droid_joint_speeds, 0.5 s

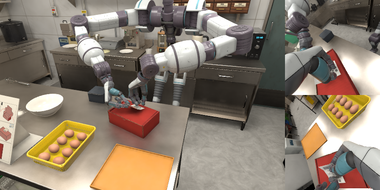R joints 106 47 -114 103 89 -22 114, 709 -31 931, -8 93 -36, 63 -23 -74, 0, tips 21 49 153, 25 65 155, 9 55 79. L joints 103 36 -99 97 104 -59 -48, 654 32 931, 3 17 -99, 20 96 17, 13, tips 21 -41 153, 30 -75 155, 6 -74 155. Torso joints 504. Base. Camera 1443 409 1464, -79 -37 -49, -41 91 -2

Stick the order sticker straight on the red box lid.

[0.00, 0.00, 0.00, 0.00, 0.00, 0.00, 0.00, 1.00, 0.000, 0.000, 0.000, 0.000, 0.000, 0.000, 0.000, 0.000, 0.000, -0.03, -0.01, 0.00, -0.01, -0.02, 0.02, 0.00, 0.89, 0.000, 0.000, 0.000, 0.000, 0.000, 0.000, 0.000, 0.000, 0.000, 0.000, 0.000, 0.000, 0.000]
